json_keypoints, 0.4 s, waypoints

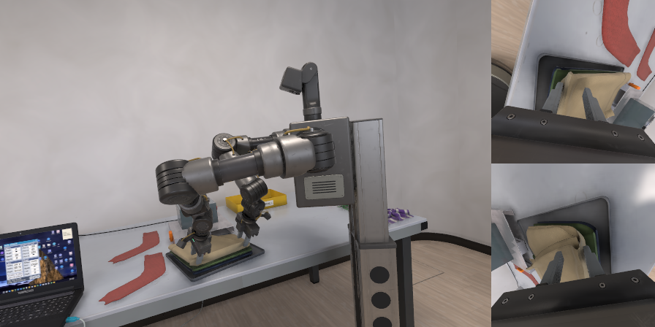R 379 -108 75, 36 -38 -85, -58 62 -53, 38. L 540 43 74, 37 -39 -85, 58 -61 53, 38. Base. Camera 121 1061 545, 17 -98 -12, -98 -16 -11
{"right": {"points": [335.7, -61.7, 176.4, 396.4, -125.8, 90.0, 362.5, -89.6, 59.1]}, "left": {"points": [495.9, 89.3, 175.2, 556.8, 25.0, 89.1, 522.8, 60.8, 58.1]}, "base": [0.0, 0.0, 0.000]}

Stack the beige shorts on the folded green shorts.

{"right": {"points": [319.7, -44.6, 218.3, 380.3, -108.6, 131.9, 346.4, -72.5, 101.0]}, "left": {"points": [480.7, 105.9, 217.1, 541.6, 41.6, 131.0, 507.6, 77.3, 100.0]}, "base": [-0.1, 0.0, 0.000]}
